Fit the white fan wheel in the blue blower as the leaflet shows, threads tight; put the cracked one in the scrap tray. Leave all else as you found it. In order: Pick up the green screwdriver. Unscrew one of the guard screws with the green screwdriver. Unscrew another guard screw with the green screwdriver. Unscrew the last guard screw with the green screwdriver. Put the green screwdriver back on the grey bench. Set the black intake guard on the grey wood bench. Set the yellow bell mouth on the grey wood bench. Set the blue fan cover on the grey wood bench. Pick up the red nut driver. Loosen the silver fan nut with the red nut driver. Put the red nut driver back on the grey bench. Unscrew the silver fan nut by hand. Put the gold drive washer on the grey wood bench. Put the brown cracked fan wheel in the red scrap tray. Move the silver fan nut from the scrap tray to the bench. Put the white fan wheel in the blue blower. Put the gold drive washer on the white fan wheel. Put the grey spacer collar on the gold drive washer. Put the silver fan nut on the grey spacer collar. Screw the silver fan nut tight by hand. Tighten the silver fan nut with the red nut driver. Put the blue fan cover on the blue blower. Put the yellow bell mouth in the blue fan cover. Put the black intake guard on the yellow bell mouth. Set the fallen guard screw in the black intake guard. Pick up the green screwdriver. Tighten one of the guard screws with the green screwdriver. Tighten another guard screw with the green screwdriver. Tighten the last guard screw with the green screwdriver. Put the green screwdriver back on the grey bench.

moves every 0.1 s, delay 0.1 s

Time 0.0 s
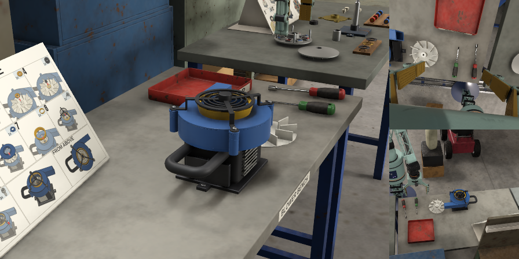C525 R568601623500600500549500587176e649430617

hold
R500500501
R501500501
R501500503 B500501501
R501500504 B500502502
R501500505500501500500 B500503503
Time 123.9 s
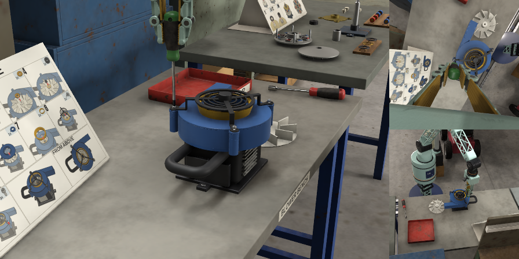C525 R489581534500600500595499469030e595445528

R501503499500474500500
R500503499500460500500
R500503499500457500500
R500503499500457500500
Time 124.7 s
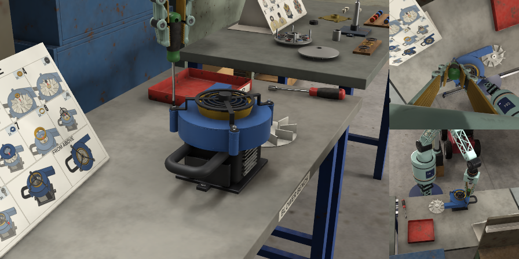C525 R489581534500600501581500559030e595444527

R501503500499456499500
R501503499500457499500
R501503499500457499500
R501503499500457499500
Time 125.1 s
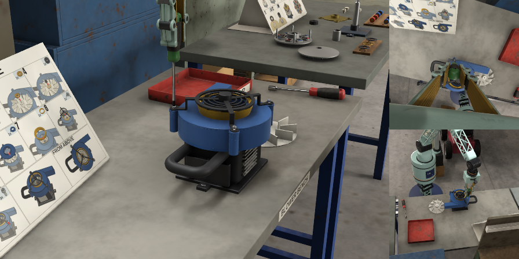C525 R489581534500600500532500595030e595444528

R501503500499457499500
R501503500499456499500
R501503500499456499500
R502502500499457499500
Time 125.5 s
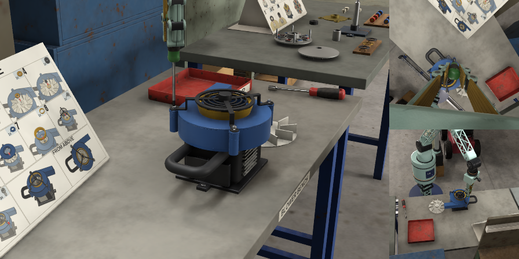C525 R490581534500600500471500596030e595444527

R502502500500457500500
R501502500500457499500
R501502500500456499500
R500502501500457499500
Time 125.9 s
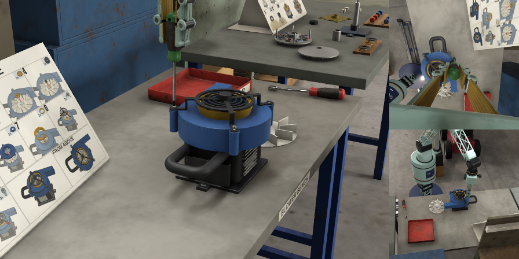C525 R490581534499600501421499561030e596444527

R501502501499457499500
R501502501500457499500
R500502500500456499500
R501502500500457499500
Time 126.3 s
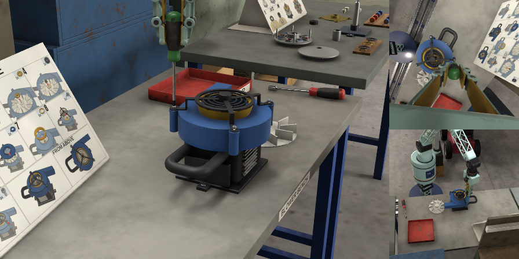C525 R490581534500600500400500505030e596444528

R500502500500457499500
R500502501500457499500
R501502501500457499500
R500502501500457499500
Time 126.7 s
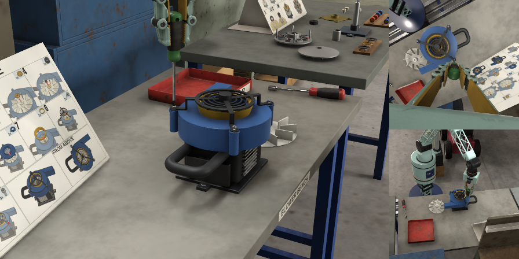C525 R490581534499600500416500446030e596444528

R500502500500457499500
R500502500501457499500
R500502500501461499500
R501502500500477499500
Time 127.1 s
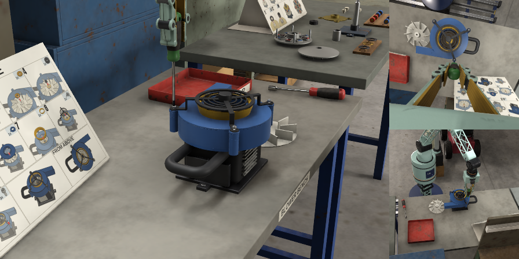C525 R490581534500600500462500408030e595444528

hold
hold
hold
R500497500
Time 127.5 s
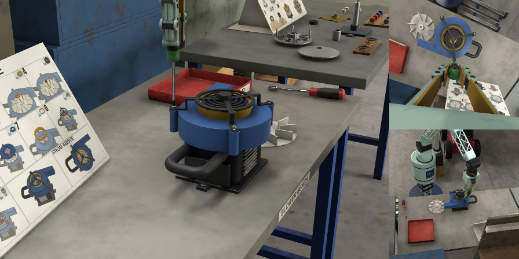C525 R490581534500600500473500404030e596444528

R501493500500502499500
R501493500500516500500
R501496500500532500500
R500499500501541500500
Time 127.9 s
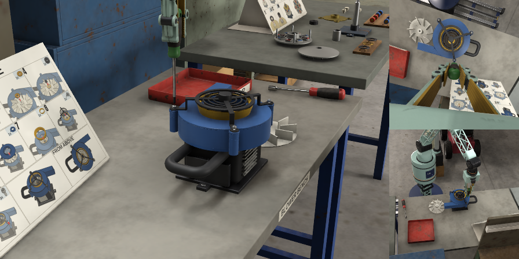C525 R490579534500600500459500409030e596444528

R500500500500542499500
R500500499500542500500
R500500499500542500500
R501499499501542500500
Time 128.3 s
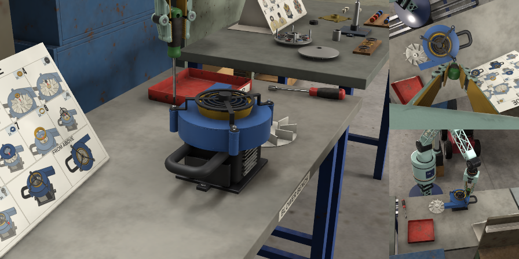C525 R490579534500600500414500449030e596444528

R500500499501542500500
R500500499500542500500
R500500499500542500500
R500499500500542500500
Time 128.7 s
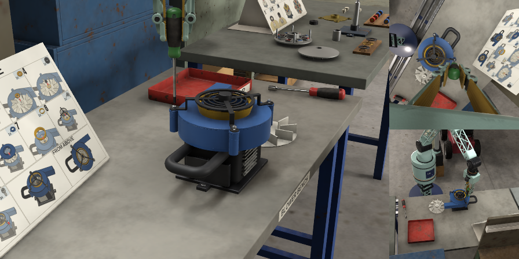C525 R490579534500600500400500508030e596444528

R500499500500542500500
R500500500500542500500
R500500499500542500500
R499500499500542500500
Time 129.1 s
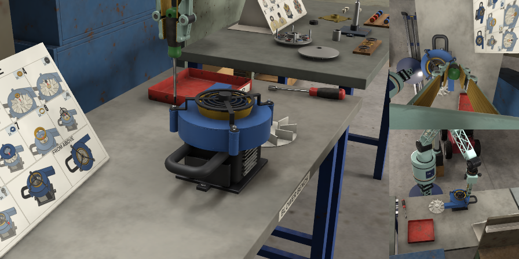C525 R490579534500600500423500564030e596444528

R499500499500542500500
R499500500500542500500
R500500500500542500500
R500499500500542500500
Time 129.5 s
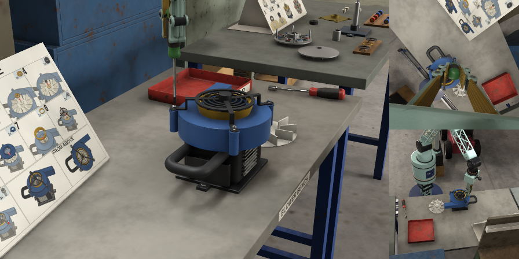C525 R490579534500600500474500597030e596444528

R499500500500542500500
R499500500500542500500
R499500500500542500500
R500499500500542500500
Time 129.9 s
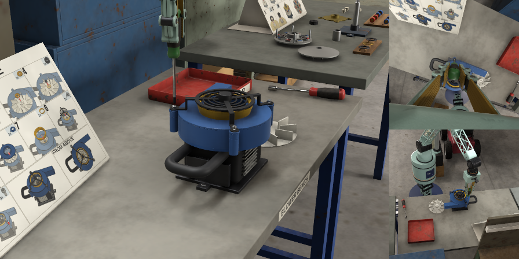C525 R489579534500600500535500594030e596444528

R500499501500542500500
R500500501500542500500
R499500501500542500500
R499500500500542500500
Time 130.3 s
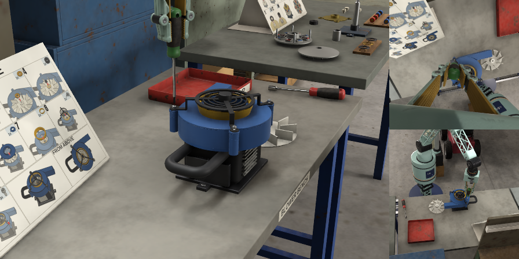C525 R489579534500600500583500556030e596444528

R500500500500542500500
R500501500500542500500
R500503501500542500500
R500507501500542500500
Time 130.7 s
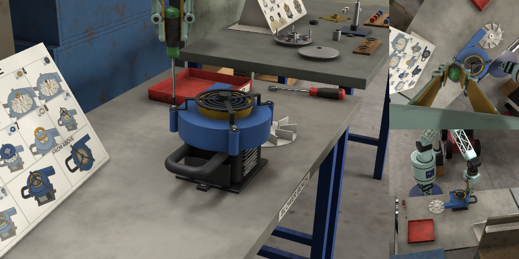C525 R489579534500600500600500498030e596444528

R500508501500534500500
R500505500500505500500
R500502499500474500500
R500502499500459500500
